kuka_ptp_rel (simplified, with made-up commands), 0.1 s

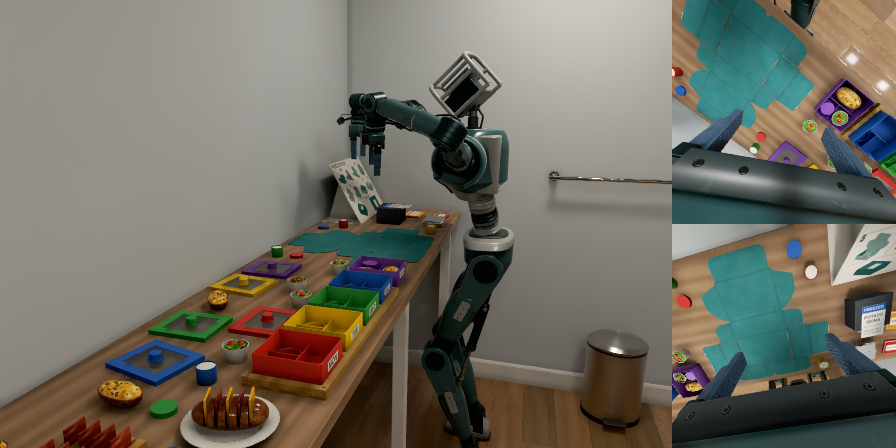R joints 119 13 -97 75 -62 97 -118, 472 -26 326, 0 0 -100, 0 -100 0, 110. L joints 14 109 15 119 -52 97 -122, 304 342 329, 6 -17 -98, -39 90 -18, 110. Torso joints 451. Base. Camera -180 2085 553, 33 -92 -23, -94 -33 -1

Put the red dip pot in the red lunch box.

R: PTP_REL {A1 -0.03, A2 0.06, A3 -0.02, A4 0.16, A5 -0.03, A6 -0.08, A7 0.07}
L: PTP_REL {A1 4.13, A2 -3.47, A3 -4.33, A4 0.09, A5 -1.45, A6 0.72, A7 3.10}
